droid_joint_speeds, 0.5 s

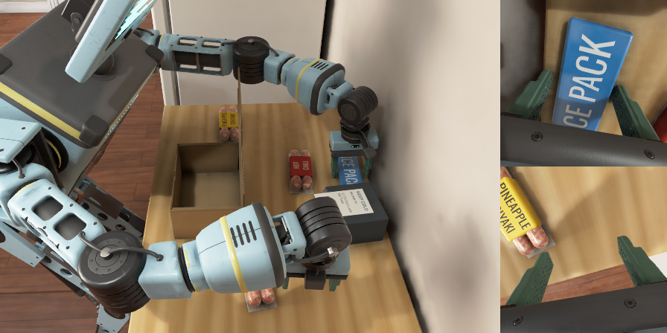R joints 125 35 -80 62 98 -97 -71, 648 -265 892, -4 21 -98, 99 17 0, 76. L joints 125 9 -94 40 91 -85 -47, 707 151 815, 6 2 -100, -97 -22 -6, 70. Torso joints 297. Base. Camera 652 -783 1623, -16 73 -66, 97 22 0

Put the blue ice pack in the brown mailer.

[0.00, 0.00, 0.00, 0.00, 0.00, 0.00, 0.00, 0.31, 0.00, 0.01, 0.00, 0.02, 0.00, 0.00, 0.01, 0.42, 0.000, 0.000, 0.000, 0.000]
